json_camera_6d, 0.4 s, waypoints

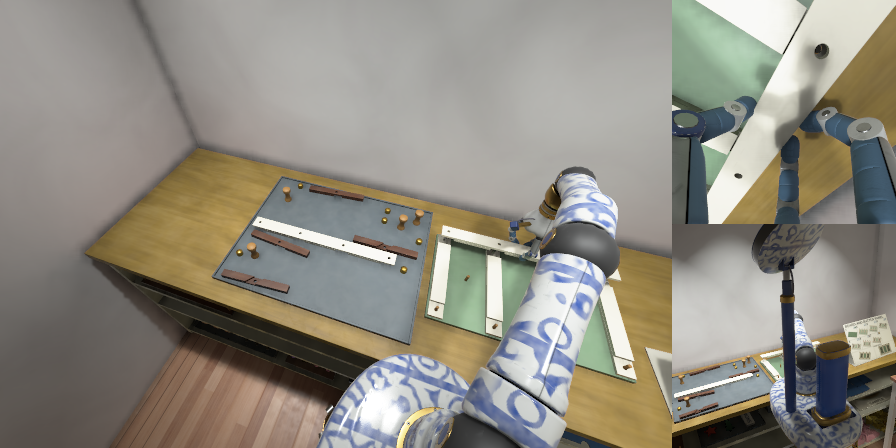R 565 72 856, -2 68 73, 32 -69 65, 35, tips 0 -35 147, 14 15 143, -14 15 143. Base. Camera 772, 0 -63 -78
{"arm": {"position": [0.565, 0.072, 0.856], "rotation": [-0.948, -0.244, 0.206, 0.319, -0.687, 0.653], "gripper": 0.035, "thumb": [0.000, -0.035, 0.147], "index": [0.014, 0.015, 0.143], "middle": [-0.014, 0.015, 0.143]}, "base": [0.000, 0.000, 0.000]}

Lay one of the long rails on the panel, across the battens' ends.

{"arm": {"position": [0.565, 0.080, 0.862], "rotation": [-0.948, -0.243, 0.207, 0.319, -0.687, 0.653], "gripper": 0.021, "thumb": [0.000, -0.015, 0.140], "index": [0.007, 0.003, 0.138], "middle": [-0.006, 0.004, 0.137]}, "base": [0.000, -0.001, 0.000]}
